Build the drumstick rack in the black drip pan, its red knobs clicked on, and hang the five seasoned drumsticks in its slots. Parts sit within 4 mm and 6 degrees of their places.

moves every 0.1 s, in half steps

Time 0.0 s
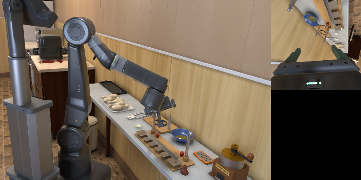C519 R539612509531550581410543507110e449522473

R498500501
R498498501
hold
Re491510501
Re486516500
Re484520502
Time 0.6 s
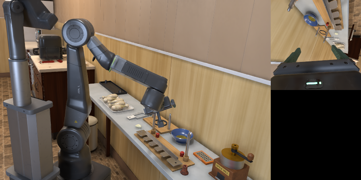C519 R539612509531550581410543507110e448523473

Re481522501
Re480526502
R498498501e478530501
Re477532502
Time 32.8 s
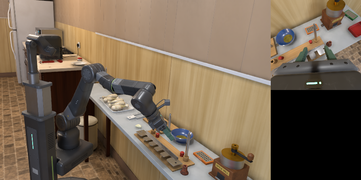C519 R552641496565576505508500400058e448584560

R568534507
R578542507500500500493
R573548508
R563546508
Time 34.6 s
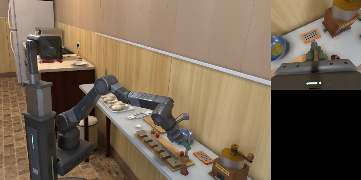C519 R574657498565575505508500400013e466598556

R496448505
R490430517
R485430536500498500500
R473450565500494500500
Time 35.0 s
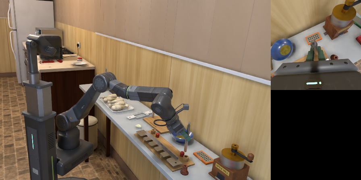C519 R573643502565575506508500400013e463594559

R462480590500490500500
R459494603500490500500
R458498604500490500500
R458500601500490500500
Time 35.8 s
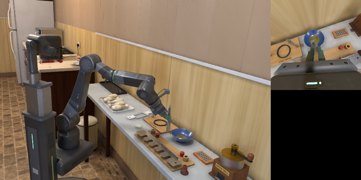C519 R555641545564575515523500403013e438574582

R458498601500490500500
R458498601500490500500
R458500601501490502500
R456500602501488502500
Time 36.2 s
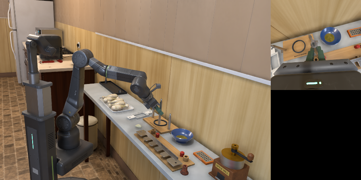C519 R546641568563575520530500405013e426569590

R456498602500488500500
R456498602500490500500
R458498601500490500500
R458498601500490500500
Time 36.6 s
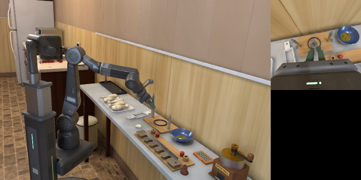C519 R536641590561575525537500407013e414567595

R457500599500490500500
R455500601500490500500
R456498602501490502500
R458498601501490502500
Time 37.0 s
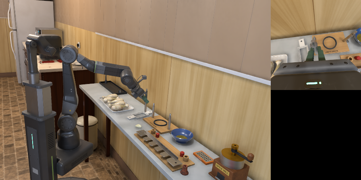C519 R527641613559576529544500410013e405566597

R458500601502490499500
R456500602502490499500
R455498601500490500500
R457500599500490500500
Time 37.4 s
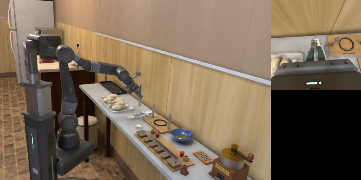C519 R517641635557576533550500414013e399566596

R458500601500490500500
R458500601501488502500
R457498599503488500500
R457498599502490499500
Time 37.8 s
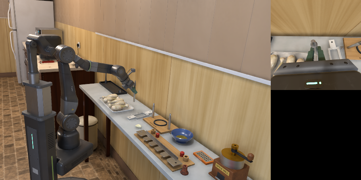C519 R508642658554576537557500418013e399566595

R458500601500490500500
R458502601500490500500
R458500601501490502500
R458498601501490502500
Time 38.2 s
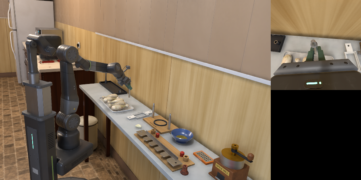C519 R499642680551576541563500422013e403566600

R458500598502490499500
R458500598502490499500
R458500601500488500500
R458500601500488500500
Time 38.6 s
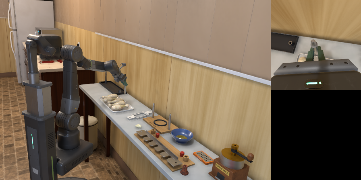C519 R489642703548576545569499427013e407567609

R458500598501490502500
R459498595501490502500
R461498589502490499500
R470500570502494499500
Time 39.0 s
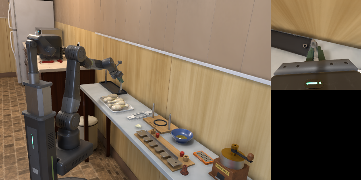C519 R480642724544576548574500432013e410569621

R479498548500496500500
R489498523501496502500
R496498505
hold
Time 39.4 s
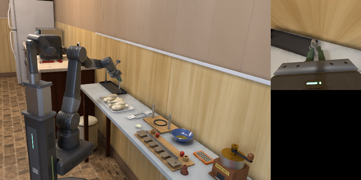C519 R477642731543576549575500434013e410570625

hold
hold
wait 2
R498498494
R500498493
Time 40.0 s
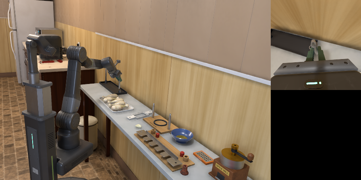C519 R477642731543576549575500434013e410570625

hold
hold
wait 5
R498500501
R499502518
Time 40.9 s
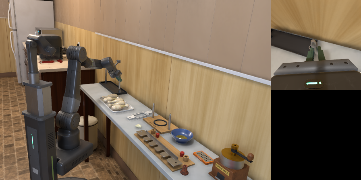C519 R477642731543576549575500434013e410570625

R500502537
R501504549
R503508550
R500516537
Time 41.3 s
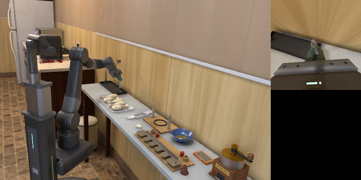C519 R478644741543576549575500434013e412573634

R498522521
R499522508
R500524500
R500524497
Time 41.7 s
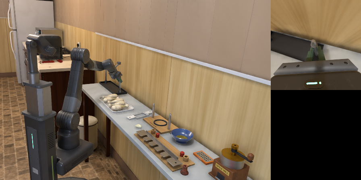C519 R478649744543576549575500434013e413575637

R500520497
R498512497
hold
hold
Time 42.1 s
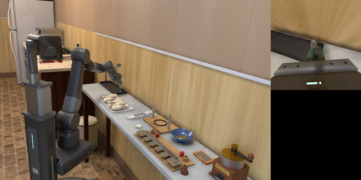C519 R478652744543575550575500434013e414575638

R499508498
R499518498
R500520497
R499518496500500500532
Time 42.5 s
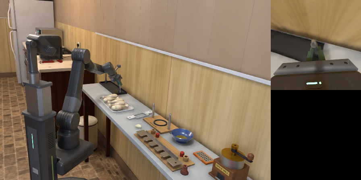C519 R478655744543576549575500434013e414576639

R498512497
hold
hold
hold
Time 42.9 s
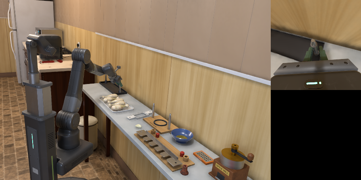C519 R478657744543575550576500434034e414576640

hold
hold
hold
hold
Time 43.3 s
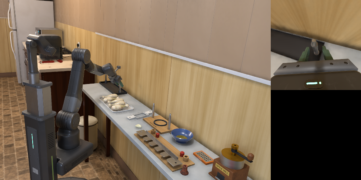C519 R478657744543576550575500434045e414576640

hold
hold
hold
R488486484
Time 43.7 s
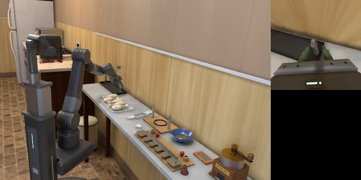C519 R478657744543576549575500434045e414576640

R475472466500500500540
R471464444500502500540
R476466428500502500540
R496480411500502500540
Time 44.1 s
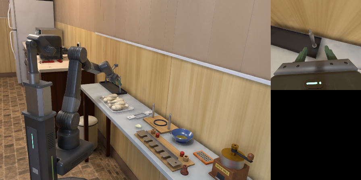C519 R472651733543575549575500434072e410571628

R515494399500504500530
R524502398500506500500
R525502397500506500500
R525502397500506500500
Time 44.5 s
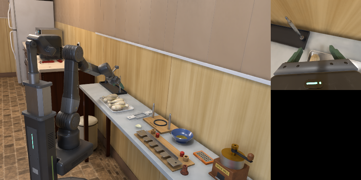C519 R477650710545575548573500431102e407567612

R525502397
R525502397498504501500
R525502397498506501500
R526504398499506498500
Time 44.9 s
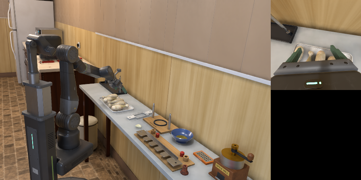C519 R482651687546575546570501429102e401566598

R526504398499506498500
R525502399498506501500
R525502399498506501500
R525502397
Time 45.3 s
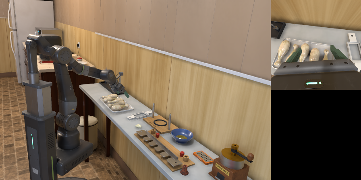C519 R488652665548575545567501426102e394567589

R525502397499506498500
R526502398
R528504397498506501500
R528502397498506501500
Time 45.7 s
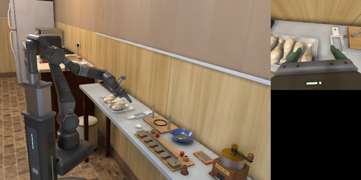C519 R494653641550575543565500424102e386567587

R526502398498506501500
R526504398498506501500
R529504399499506498500
R529502399
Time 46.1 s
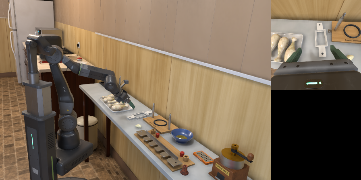C519 R499653619552575541562500421102e385567593

R528504397498504501500
R527504395498506501500
R526502398498506501500
R525502399498506501500
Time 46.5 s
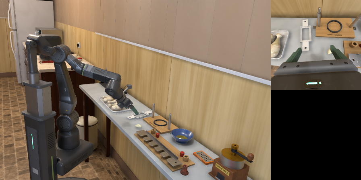C519 R505654596553575539559500419102e394566597

R526504398500506500500
R526504398500506500500
R525504399
R523504401497504500500
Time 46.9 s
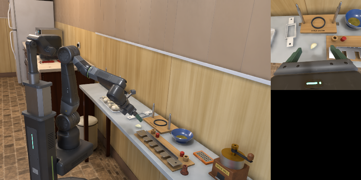C519 R511655573554575537556501417102e408566593

R525504399497506500500
R525502399500506500500
R525502399500506500500
R525502399500506500500
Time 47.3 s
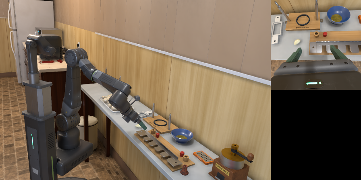C519 R517655550555576535553500415102e420569584

R523502401499506498500
R523502401499506498500
R524502402
R529508409498504501500
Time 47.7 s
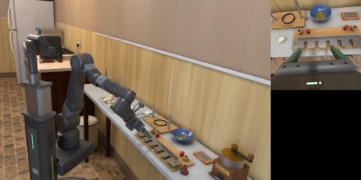C519 R522656527557575533550500413102e431573571

R532516422498506501500
R529524459
R524526492
R515516506
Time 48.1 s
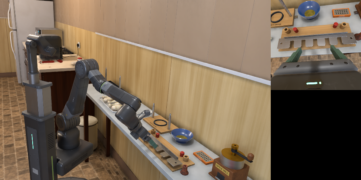C519 R529661516557576532548500412102e439579563

hold
hold
hold
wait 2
R499500506
